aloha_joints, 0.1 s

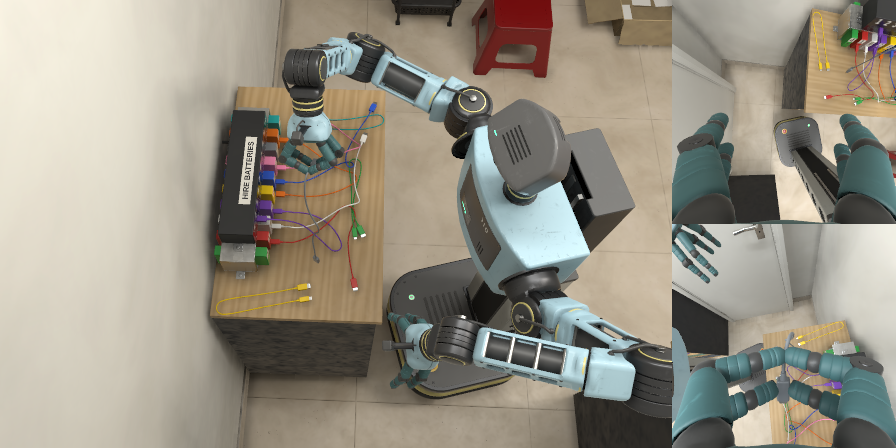R joints 91 47 -46 98 113 -101 87, 444 -139 1272, 11 56 -82, 91 -38 -14, 0, tips 19 -5 108, 19 7 108, -19 11 108, -19 -13 107. L joints 24 140 0 139 -35 53 -71, 344 228 1154, 29 -21 -93, -21 -97 15, 112, tips 19 66 131, 19 -66 131, -19 -66 131, -19 66 131. Torso joints 727. Base. Camera 522 477 2435, -8 -39 -92, -97 22 -1
[0.413, 2.444, 0.008, 2.433, -0.613, 0.932, -1.243, 1.00, 0.019, 0.066, 0.131, 0.019, -0.066, 0.131, -0.019, -0.066, 0.131, -0.019, 0.066, 0.131, 1.588, 0.824, -0.803, 1.713, 1.968, -1.764, 1.514, 0.00, 0.019, -0.005, 0.108, 0.019, 0.007, 0.108, -0.019, 0.011, 0.108, -0.019, -0.013, 0.107, 0.727, 0.000, 0.000, 0.000]

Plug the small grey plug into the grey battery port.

[0.413, 2.444, 0.008, 2.433, -0.613, 0.932, -1.243, 1.00, 0.019, 0.066, 0.131, 0.019, -0.066, 0.131, -0.019, -0.066, 0.131, -0.019, 0.066, 0.131, 1.588, 0.824, -0.802, 1.712, 1.967, -1.765, 1.514, 0.00, 0.019, 0.000, 0.105, 0.019, 0.000, 0.103, -0.019, 0.005, 0.103, -0.019, -0.006, 0.103, 0.727, 0.000, 0.000, 0.000]
